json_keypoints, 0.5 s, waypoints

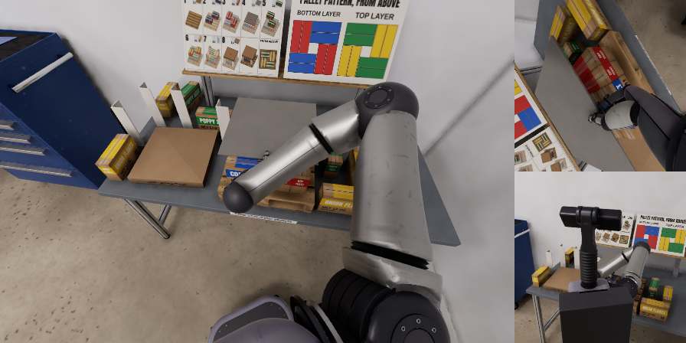R 470 -214 283, 84 -53 11, -5 -27 -96, 0, tips 13 33 105, 17 45 105, 2 41 104, -10 39 100. Base. Head -23 53. Camera 116 -34 729, 56 -23 -80, -39 -92 0
{"arm": {"points": [369.0, -149.5, 269.7, 470.0, -211.0, 292.3, 469.1, -216.3, 273.1], "thumb": [13.4, 33.5, 104.5], "index": [17.5, 44.8, 104.8], "middle": [1.5, 41.5, 104.2], "ring": [-9.7, 38.8, 100.5]}, "base": [0.0, 0.0, 0.000], "head": [-0.401, 0.921]}

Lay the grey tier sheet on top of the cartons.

{"arm": {"points": [371.8, -148.0, 270.4, 472.6, -210.0, 292.3, 471.7, -215.2, 273.1], "thumb": [13.8, 69.7, 82.5], "index": [16.3, 24.3, 93.1], "middle": [4.6, 31.5, 99.1], "ring": [-9.5, 36.0, 98.6]}, "base": [-3.9, -4.9, -0.006]}
